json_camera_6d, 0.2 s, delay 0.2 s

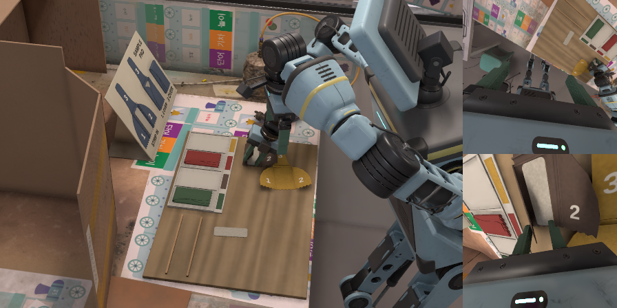R 68 18 2210, -43 66 61, 90 39 21, 33. L 100 -49 1480, -3 76 65, -16 -65 74, 110. Base. Camera 2251, 3 -76 -65
{"right": {"position": [0.068, 0.018, 2.210], "rotation": [0.099, -0.638, 0.763, 0.896, 0.391, 0.210], "gripper": 0.033}, "left": {"position": [0.100, -0.049, 1.480], "rotation": [-0.987, 0.083, -0.137, -0.158, -0.649, 0.744], "gripper": 0.110}, "base": [0.000, 0.000, 0.000]}

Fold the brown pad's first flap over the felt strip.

{"right": {"position": [0.074, 0.019, 2.212], "rotation": [0.099, -0.641, 0.761, 0.894, 0.394, 0.216], "gripper": 0.026}, "left": {"position": [0.100, -0.050, 1.481], "rotation": [-0.987, 0.083, -0.138, -0.158, -0.648, 0.745], "gripper": 0.110}, "base": [0.000, 0.000, 0.000]}
